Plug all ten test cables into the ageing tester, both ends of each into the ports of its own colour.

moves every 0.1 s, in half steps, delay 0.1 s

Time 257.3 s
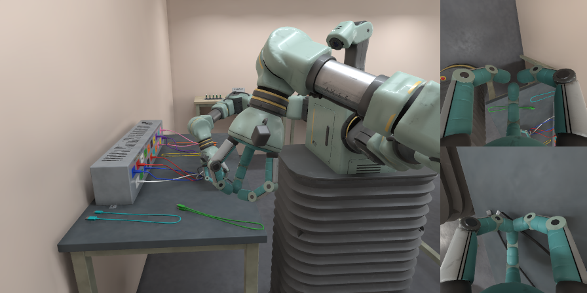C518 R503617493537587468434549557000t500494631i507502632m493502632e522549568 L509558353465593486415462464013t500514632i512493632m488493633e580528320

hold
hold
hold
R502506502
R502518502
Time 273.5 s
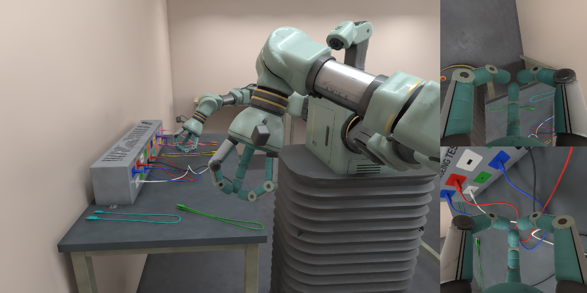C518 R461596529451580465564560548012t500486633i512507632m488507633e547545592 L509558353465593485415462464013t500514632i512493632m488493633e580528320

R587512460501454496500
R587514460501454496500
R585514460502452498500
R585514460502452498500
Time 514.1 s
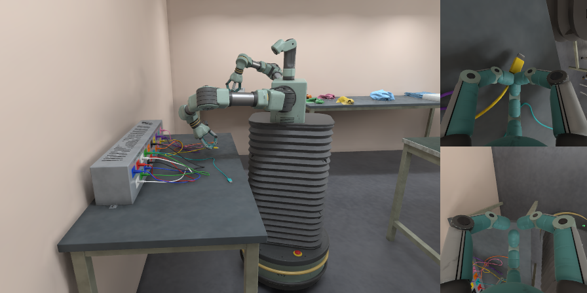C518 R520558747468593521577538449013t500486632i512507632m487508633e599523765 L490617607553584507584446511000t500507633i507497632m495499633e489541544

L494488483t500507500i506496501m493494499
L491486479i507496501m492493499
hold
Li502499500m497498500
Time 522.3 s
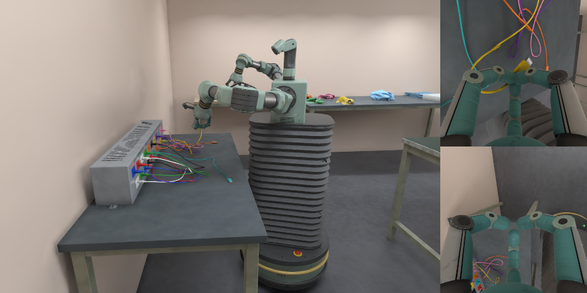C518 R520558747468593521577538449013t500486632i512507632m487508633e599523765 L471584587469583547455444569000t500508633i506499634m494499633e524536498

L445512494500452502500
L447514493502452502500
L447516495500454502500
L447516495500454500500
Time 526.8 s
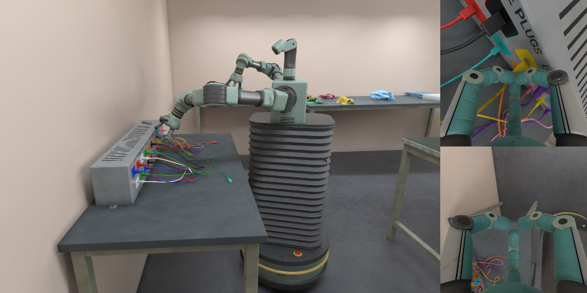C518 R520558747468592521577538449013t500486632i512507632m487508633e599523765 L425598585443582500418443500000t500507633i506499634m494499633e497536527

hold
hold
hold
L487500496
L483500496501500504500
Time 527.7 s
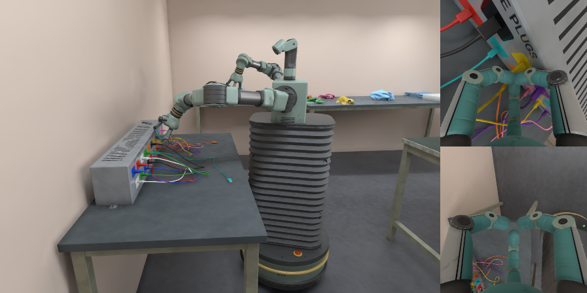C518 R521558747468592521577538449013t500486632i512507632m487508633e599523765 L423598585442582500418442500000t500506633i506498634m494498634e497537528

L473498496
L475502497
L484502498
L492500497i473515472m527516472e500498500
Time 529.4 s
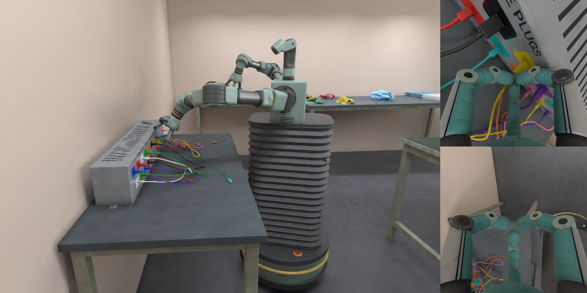C518 R520558747468593521577538449013t500486632i512507632m487508633e599523765 L425599585441581499419441500013t500515632i512493632m488493632e497536527

L516490500i503498501m497498501
L516484500
L523472503m501501500
L533460506
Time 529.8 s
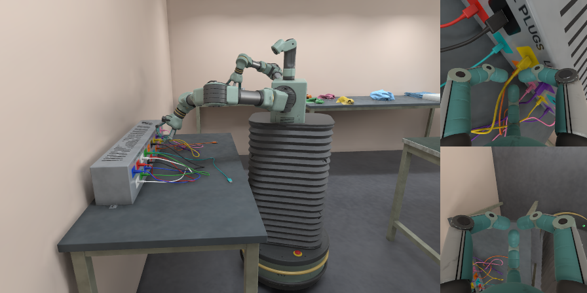C518 R520558747468593521577538449013t500486632i512507632m487508633e599523765 L428597585441581499419441500019t500517633i515491633m485491633e498535526

L545458518500506500500
L555466531500512500500t500499500
L554480539500524500500t500498498i497502498m503502498
L544490538500534500500t500492495i489507493m511506493
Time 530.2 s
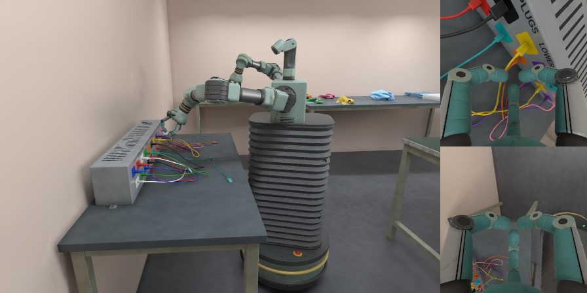C518 R520558747468593521577538449013t500486632i512507632m487508633e599523765 L435591588441581502419441503018t500516633i515491633m485492632e500532525

L535496534502542498500t500497498i496503497m504502497
L530500530502546498500t500492496i489506493m510506493
L530502530500548498500t500501502i500500502m500500502e511506480
L529502532500548500500t500503504i504497505m495497505e508504487
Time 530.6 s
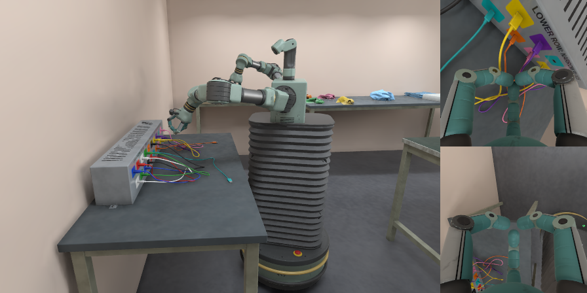C518 R520558747468593521577538449013t500486632i512507632m487508633e599523765 L441591596445581518423442525000t500510629i507496628m493497627e502533521

L529502532500548500500t500505504
L529504532500546500500
L529504532500546498500i502499501
L527506533500546498500
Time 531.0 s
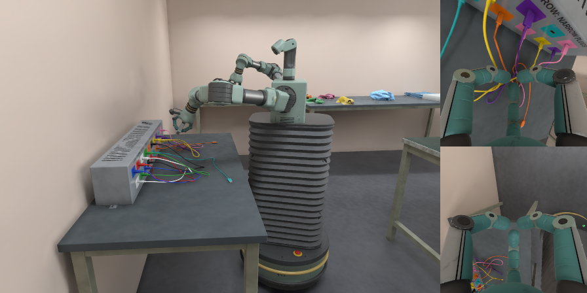C518 R520558747468593521577538449013t500486632i512507632m487508633e599523765 L446592601451581531431442544012t500514633i512493633m488493632e503533519

L526504531500548498500
L527506533500548500500
L527504533500548500500
L527504533500546500500
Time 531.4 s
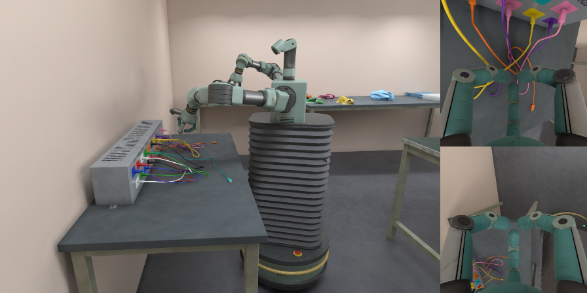C518 R520558747468593521577538449013t500486632i512507632m487508633e599523765 L451594608463582544448443563013t500514633i512493633m488493633e503535519

L527504533500546500500
L527504533500546500500
L527504533500548500500
L527504535500548500500
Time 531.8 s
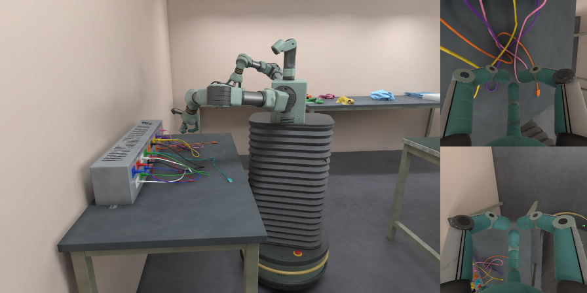C518 R520558747468593521577538449013t500486632i512507632m487508633e599523765 L455594613475582551465443574013t500514633i512493633m488493633e502536520

L527504535500548500500
L527504535500548500500
L527504535500548500500
L527506535500548500500e476504542
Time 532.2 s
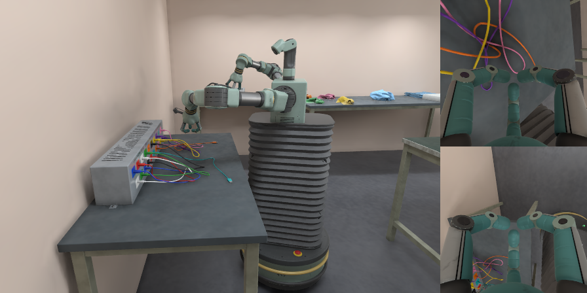C518 R520558747468593521577538449013t500486632i512507632m487508633e599523765 L460595620491582556487443581013t500514633i512493633m488493633e499538524

L527506535500546500500e477504540
L525504535498546500500
L527504535498546500500
L527504535500548500500
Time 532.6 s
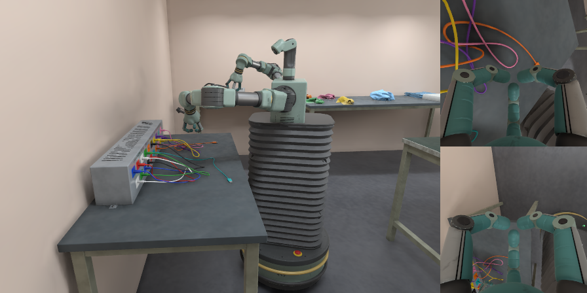C518 R520558747468592521577538449013t500486632i512507632m487508633e599523765 L465597626506583556509444582013t500514633i512493633m488493633e495539530

L527504535500548500500
L527504535500548500500
L527504535500548502500
L527504535500546502500
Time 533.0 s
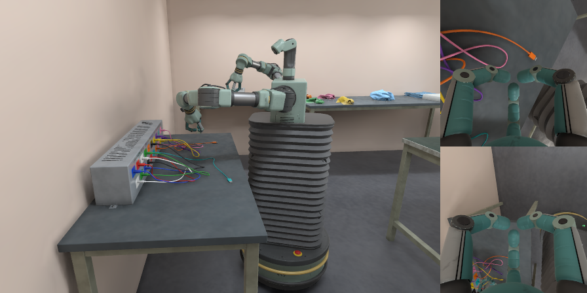C518 R520558747468593521577538449013t500486632i512507632m487508633e599523765 L470598633524583551535444575013t500514633i512493633m488493633e490540541

L527504535500546502500
L527504537498546500500
L527504537498548500500
L527506537498548500500
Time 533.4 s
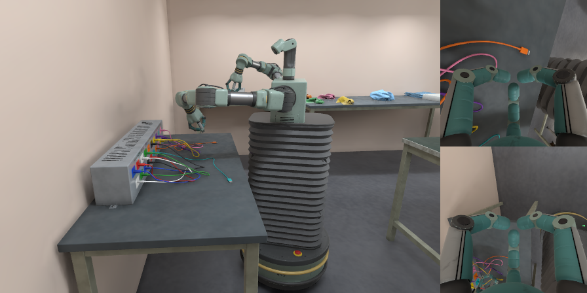C518 R520558747468593521577538449013t500486632i512507632m487508633e599523765 L474599638535583543552445565013t500514633i512493633m488493633e488541549

L527508535500548502500
L527510535500546502500
L525512533500546502500
L525514533500546500500
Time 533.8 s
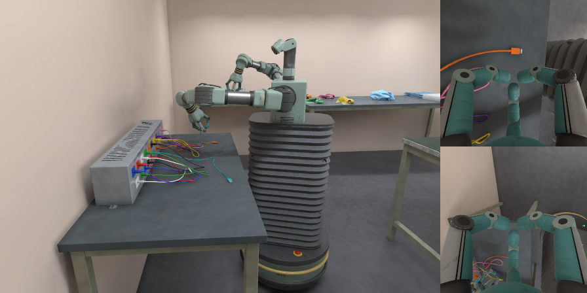C518 R520558747468593521577538449013t500486632i512507632m487508633e599523765 L479601645546584530570445545013t500514633i512493633m488493633e485541565

L524516531500548500500
L524518529500548500500
L519520524500546502500
L517524520500546502500
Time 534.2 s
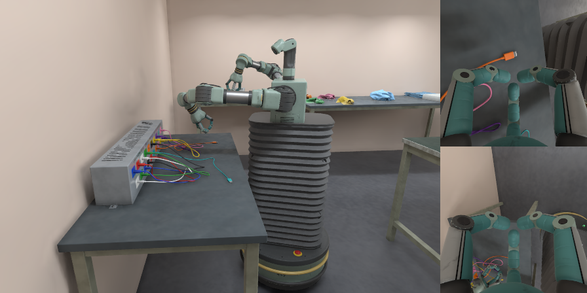C518 R520558747468593521577538449013t500486632i512507632m487508633e599523765 L483604650552584518579445527013t500514633i512493633m488493633e485541576

L514524516500546502500
L512526512498548502500
L507524509500548502500
L507522505500548502500
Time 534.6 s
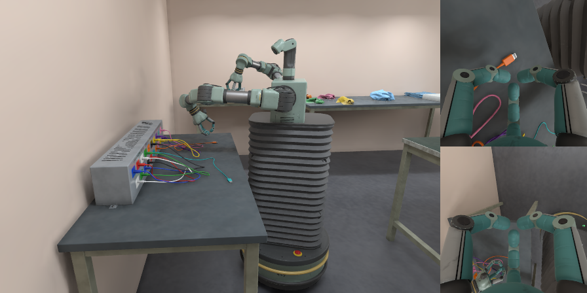C518 R520558747468593521577538449013t500486632i512507632m487508633e599523765 L485609652554584501584446501013t500514633i512493633m488493633e487543592

L504524501500540500500
L504528499500532500500
L502526498500520500500
hold
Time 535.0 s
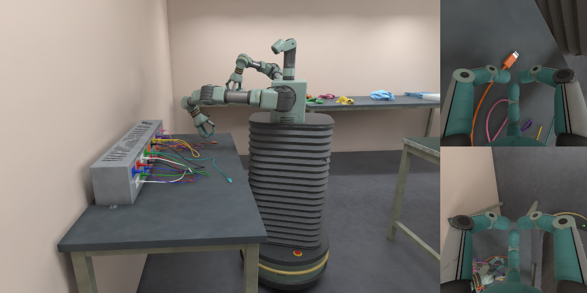C518 R520558747468593521577538449013t500486632i512507632m487508633e599523765 L485614653553584490582446483013t500514633i512493633m488493633e489545600

hold
hold
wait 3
L503498495
hold
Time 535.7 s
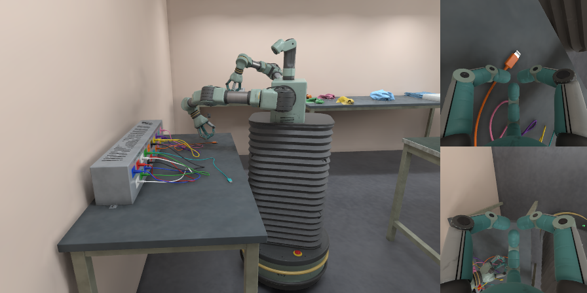C518 R520558747468593521577538449013t500486632i512507632m487508633e599523765 L485615653553584489582446482013t500514633i512493633m488493633e489546601

hold
hold
L508502499500490502500
L514508502500478502500
L518512501500470500500
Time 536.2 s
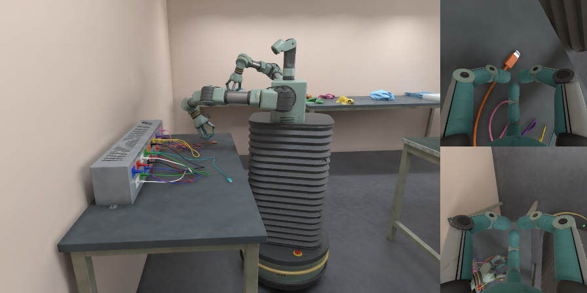C518 R520558747468593521577538449013t500486632i512507632m487508633e599523765 L485616653553584490583446485013t500514633i512493633m488493633e488546598

L518512501500468500500
L514514500500478500500
L508518499
L504522499
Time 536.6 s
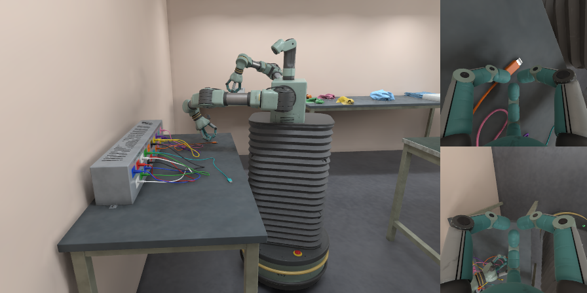C518 R520558747468593521577538449013t500486632i512507632m487508633e599523765 L488618653553585498584447498013t500514633i512493633m488493633e487548594

L502522498
L502522498
L502518498t500495500i496502500m504502500
L502514498i495503500
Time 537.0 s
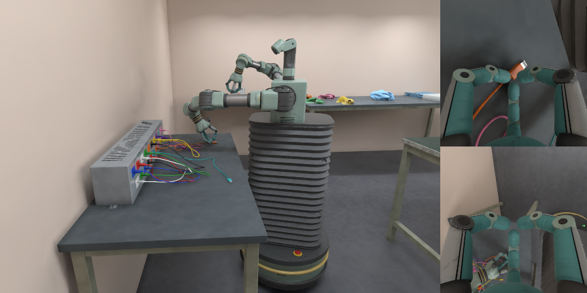C518 R520558747468593521577538449013t500486632i512507632m487508633e599523765 L488622654553584499584446499013t500514633i512493633m488493633e487551594

L502508498t500495500m504503500
L500504498t500495500i495503500m505503500
Lt500497500i497501500
L499506496t500500499i499500499m505502499
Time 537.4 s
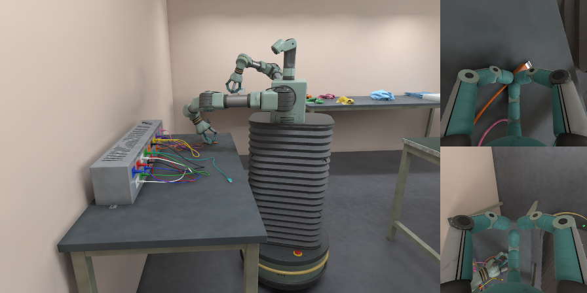C518 R520558747468592521577538449013t500486632i512507632m487508633e599523765 L488624654553585499585447499003t500509633i508496634m491496634e487552594

Lt500501500m506503499
Lm506503499
Lm506502499
Li499499500m503500499
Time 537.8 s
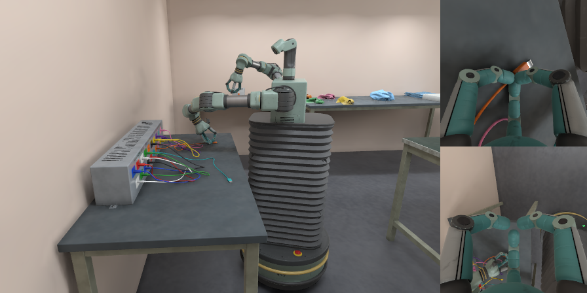C518 R520558747468593521577538449013t500486632i512507632m487508633e599523765 L487624653553585499585447499001t500510633i508498633m494499634e487552595

Lt500492495i489504492m511505490
L504500499t500486489i481509483m520510480
L504496499t500481485i475512475m525512472
L506494497t500482485i476511476
Lm526512473
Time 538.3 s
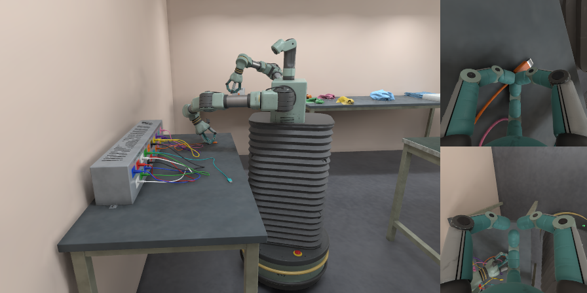C518 R520558747468593521577538449013t500486632i512507632m487508633e599523765 L487624654553585499585447499000t500508632i507499632m494499633e487552595

L504492497t500482485i476511476
L502492498
L502490498
L502488498
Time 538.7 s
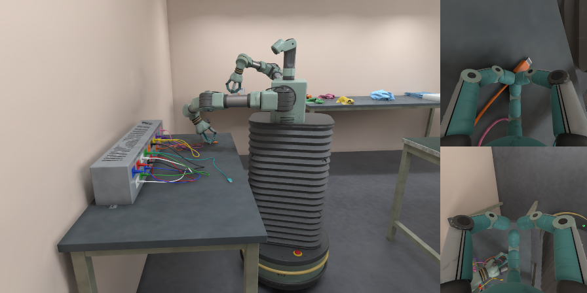C518 R520558747468593521577538449013t500486632i512507632m487508633e599523765 L487623654553585499584447499000t500507632i507499632m494499633e487552594

L502480498t500482484
L502474498
L504466497
L504464497
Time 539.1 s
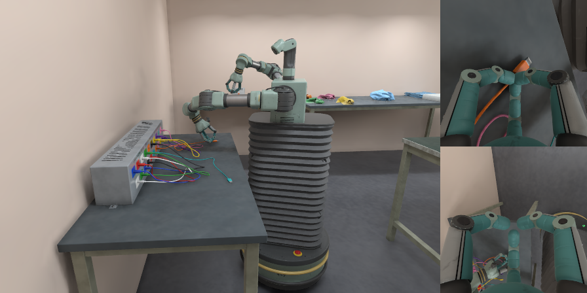C518 R520558747468593521577538449013t500486632i512507632m487508633e599523765 L487621654553585499585447499000t500507632i507498632m494499633e487550594

L504468497
L501474496
hold
hold
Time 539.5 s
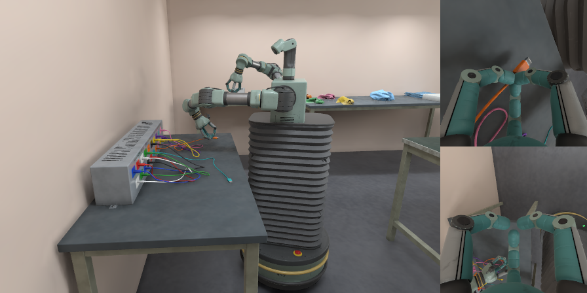C518 R520558747468593521577538449013t500486632i512507632m487508633e599523765 L488615654553585499585447499000t500507632i507498632m494499633e487547593

L502496498
hold
hold
L526496498
L552494499
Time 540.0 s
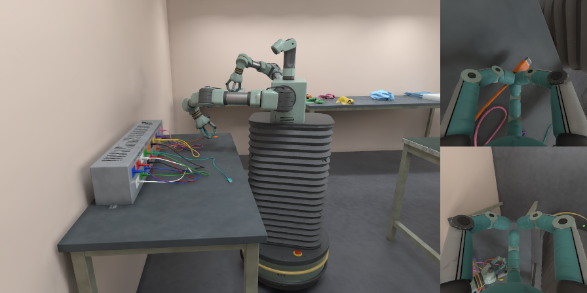C518 R520558747468593521577538449013t500486632i512507632m487508633e599523765 L487615654553584499584447499000t500507632i507498632m494499633e487546593

L587490498
L611488499
L629486498
L639486495
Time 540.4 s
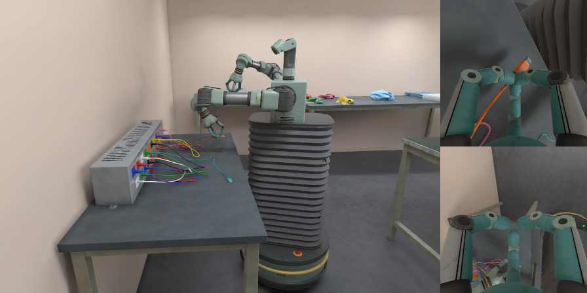C518 R520558747468593521577538449013t500486632i512507632m487508633e599523765 L502614654553585499585447499000t500507632i507498632m494499633e486546588

L639486485
L635484469502498498500
L614484448502490498500
L589484427502482498500
